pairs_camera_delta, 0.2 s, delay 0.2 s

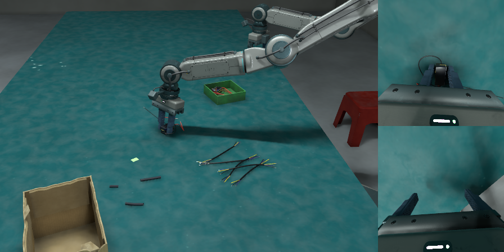R 320 -322 2083, -1 88 48, 65 -36 67, 110. L -83 8 1567, -12 90 41, -74 -36 57, 32. Camera 773, 1 -88 -48

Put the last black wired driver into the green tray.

R: position x=+0 y=+0 z=+0 rotation rx=+0.0 ry=-0.1 rz=+0.0 | L: position x=+0 y=+1 z=+1 rotation rx=+0.0 ry=-0.2 rz=+0.4 grip=-32
